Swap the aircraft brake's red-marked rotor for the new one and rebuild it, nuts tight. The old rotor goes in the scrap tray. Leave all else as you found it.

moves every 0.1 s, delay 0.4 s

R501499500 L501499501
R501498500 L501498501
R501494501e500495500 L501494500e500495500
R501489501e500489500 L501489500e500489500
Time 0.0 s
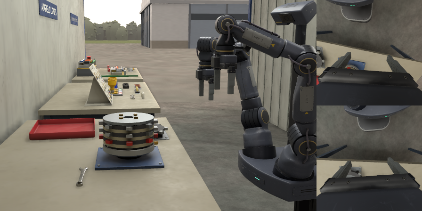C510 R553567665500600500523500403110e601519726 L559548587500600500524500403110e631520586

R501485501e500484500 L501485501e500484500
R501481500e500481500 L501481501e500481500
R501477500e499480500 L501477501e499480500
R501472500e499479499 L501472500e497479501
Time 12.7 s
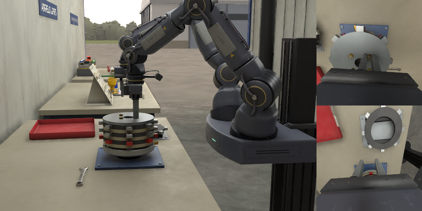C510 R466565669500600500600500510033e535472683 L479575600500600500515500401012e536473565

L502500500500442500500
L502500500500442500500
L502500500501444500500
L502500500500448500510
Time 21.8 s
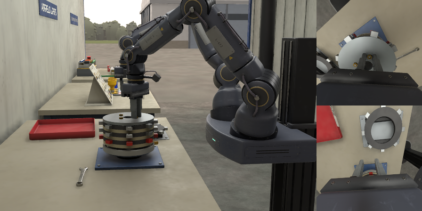C510 R466565669500600499600500510033e535472683 L479575600500600500438500422019e532475559

L501499500500557500500
L501499500500557500500
L501499499500557500500
L501500499500557500500
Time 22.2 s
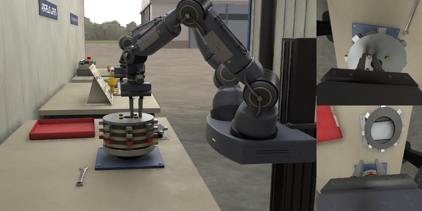C510 R466565669500600500600500510033e535472683 L479575600500600500400500498019e529478552

L502500499500557500500
L502500500500553500490
L501499500500533500500
L501499499500512500500
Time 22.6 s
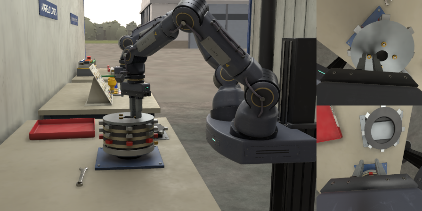C510 R466565669500600500600500510033e535472683 L479575600500600500434500575019e525482546

hold
L501500500501500500495
hold
L501500500500496500500
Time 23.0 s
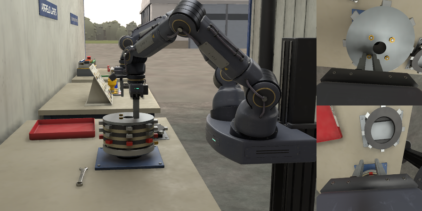C510 R466565669500600500600500510033e535472683 L479575600500600499490501599013e523486542

L501500500500475500504
L501500500500454500500
L501500499500444500500
L501500499500444500500
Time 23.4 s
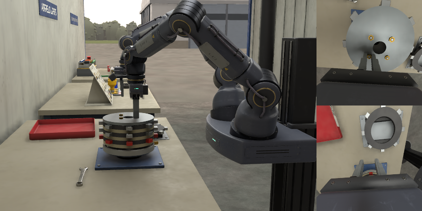C510 R466565669500600500600500510033e535472683 L479575600500600500490500599012e523486541

L501500499499442500500
L501500499499442500500
L501500499500442500500
L502500499500442500500
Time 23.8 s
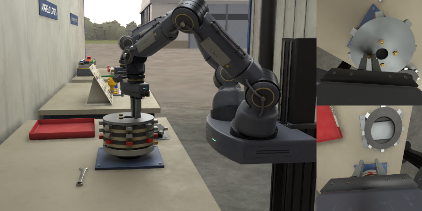C510 R466565669500600500600500510033e535472683 L479575600500600500430500571012e525483545

L502500499500443500500
L502500499500444500500
L502500499500443500500
L502500499500442500500
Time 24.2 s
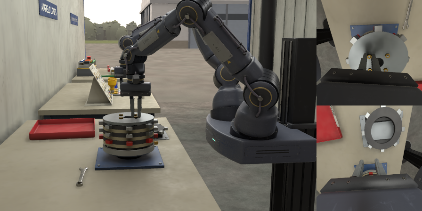C510 R466565669500600500600500510033e535472683 L479575600500600500400500490012e528479551

L502500499500442499500
L502500499500443499500
L502500500499444500500
L502499500499443500500
